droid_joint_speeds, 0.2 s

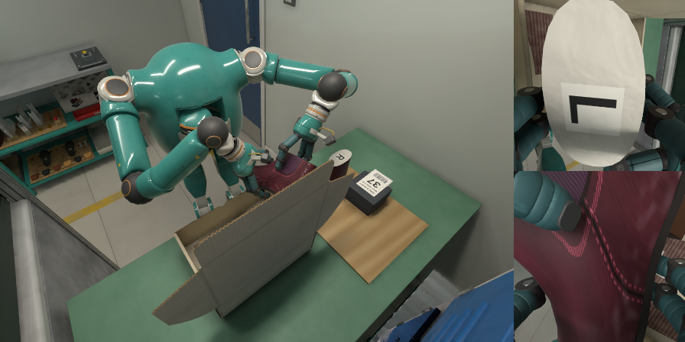R joints 78 19 -30 101 65 -97 122, 468 96 243, 15 53 -83, 71 -64 -28, 76, tips 0 -50 146, 12 48 146, -12 39 147. L joints 67 69 -25 111 102 -76 158, 485 148 292, 23 -62 -75, 14 -74 66, 59, tips 0 39 145, 12 -38 146, -12 -35 146. Torso joints 457. Base. Camera 886 -110 808, -61 25 -75, 41 91 -3

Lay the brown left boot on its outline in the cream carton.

[-0.02, 0.05, 0.04, 0.03, 0.04, -0.02, -0.03, 0.52, 0.000, 0.000, 0.000, 0.000, 0.000, 0.000, 0.000, 0.000, 0.000, 0.08, 0.07, 0.07, -0.02, 0.12, -0.10, 0.02, 0.30, 0.000, 0.015, 0.001, 0.000, -0.036, 0.000, 0.000, -0.030, 0.000, 0.000, 0.000, 0.000, 0.00]
